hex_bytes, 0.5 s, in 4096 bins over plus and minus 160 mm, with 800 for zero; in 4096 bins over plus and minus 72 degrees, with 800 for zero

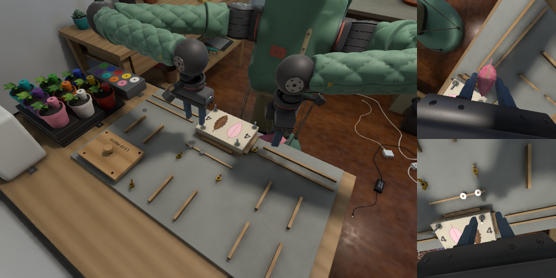R -44 495 524, 0 100 0, -83 0 55, 41. L 197 495 444, 0 100 0, -16 0 -99, 41. Camera 598, 0 75 66, 100 0 0

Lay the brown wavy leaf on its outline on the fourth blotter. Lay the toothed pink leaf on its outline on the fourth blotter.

C70B8880280280380D96D5326F57FB800801DA7A43
